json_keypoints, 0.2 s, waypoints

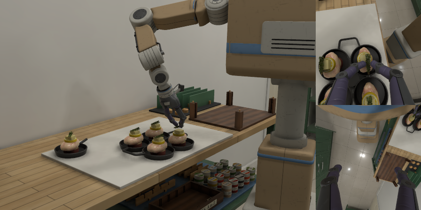R 283 29 536, 0 0 -100, 0 100 0, 126, tips 0 -74 146, 0 74 147. L -28 417 113, 42 -16 -89, -37 -93 0, 10, tips 0 13 146, 0 -13 146. Base. Camera -1359 -126 544, 88 42 -24, 43 -90 0
{"right": {"points": [282.8, 29.4, 656.1, 282.8, -44.1, 536.4, 282.6, 102.0, 535.9], "thumb": [0.0, -74.4, 146.1], "index": [0.0, 73.6, 146.7]}, "left": {"points": [-78.7, 436.6, 220.5, -33.8, 403.0, 113.4, -22.9, 430.7, 113.4], "thumb": [0.0, 13.0, 145.8], "index": [0.0, -13.4, 146.5]}, "base": [0.0, 0.0, 0.000]}

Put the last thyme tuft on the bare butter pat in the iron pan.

{"right": {"points": [282.6, 29.3, 656.1, 282.7, -44.0, 536.2, 282.5, 102.1, 535.9]}, "left": {"points": [-63.7, 435.4, 210.8, -13.6, 411.2, 104.0, -8.1, 430.4, 104.1], "thumb": [0.0, 10.8, 145.4], "index": [0.0, -8.8, 144.4]}}
